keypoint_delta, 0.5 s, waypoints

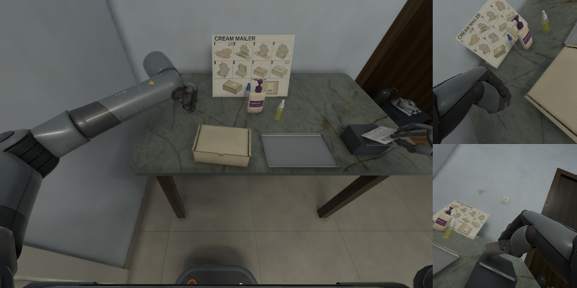R 604 430 391, -32 58 74, 0 -79 62, 0, tips 16 41 122, 24 51 125, 6 60 124, -14 63 120. L -101 433 544, -3 100 -5, -42 -6 -91, 0, tips 16 -40 123, 24 -51 125, 6 -50 124, -13 -52 120. Base. Head 0 50. Camera 1333, 0 76 64, 100 0 0

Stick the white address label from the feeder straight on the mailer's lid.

R501501501500501499500501499t502506498i500494498m500497500r500497500 L501500500t501498500i500501500m500500500r500500500 B500500500 E500499
